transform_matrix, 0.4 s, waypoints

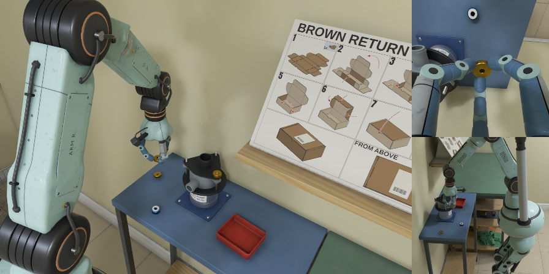R 393 110 184, 0 -1 -100, 41 91 -1, 20, tips 0 -16 146, 18 10 147, -16 9 146. Base. Camera -158 -442 834, 66 46 -59, 59 -81 4
matrix: -0.910 0.414 -0.004 0.393 0.414 0.910 -0.007 0.110 0.000 -0.008 -1.000 0.184; gripper: 0.020; thumb: 0.000 -0.016 0.146; index: 0.018 0.010 0.147; middle: -0.016 0.009 0.146
base: 0.000 0.000 0.000

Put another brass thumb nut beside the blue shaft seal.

matrix: -0.877 0.481 -0.010 0.340 0.481 0.877 0.002 0.153 0.010 -0.003 -1.000 0.115; gripper: 0.005; thumb: 0.000 -0.008 0.142; index: 0.004 0.002 0.141; middle: -0.005 0.004 0.141
